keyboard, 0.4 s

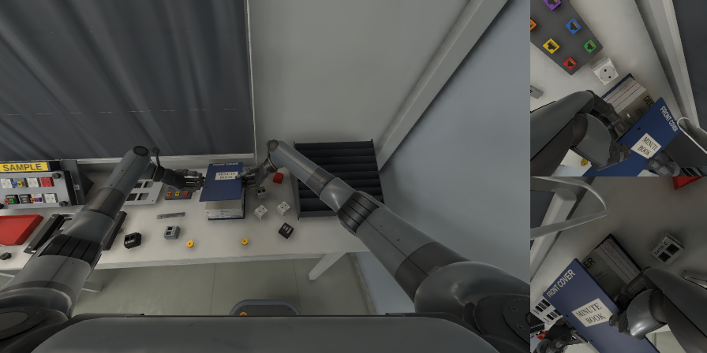R -111 581 470, -97 2 -23, 2 100 0, 0, tips 17 40 123, 24 55 125, 6 54 124, -13 53 121. L -273 573 469, 100 -1 7, 0 -100 -8, 16, tips 17 -31 124, 25 -65 124, 6 -62 124, -14 -63 121. Base. Head 0 50. Camera 721, 0 77 64, 100 0 0

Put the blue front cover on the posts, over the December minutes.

R> d2 r11 s5 i5 e1 l6 L> a10 f21 k4 e1 j3 x1 index 0 2 0
